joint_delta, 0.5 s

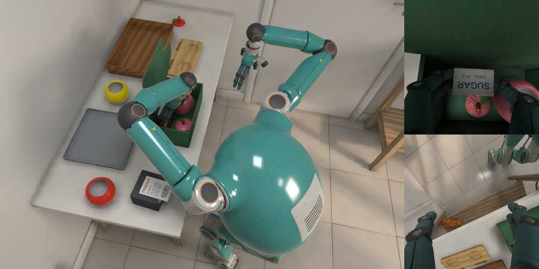R joints 125 126 -69 134 119 -101 -50, 310 -379 957, 1 0 -100, 0 100 0, 126, tips 0 -75 146, 12 74 147, -12 74 147. L joints 148 33 -97 102 -87 84 33, 496 -31 893, 40 19 -90, 44 -90 1, 66, tips 0 45 146, 12 -38 147, -12 -38 146. Torso joints 332. Base. Camera -128 566 1968, 32 -46 -82, -79 -61 3

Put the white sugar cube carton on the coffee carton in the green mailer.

L458480474514450471540485t500493500i500505499m500505499 B500500500
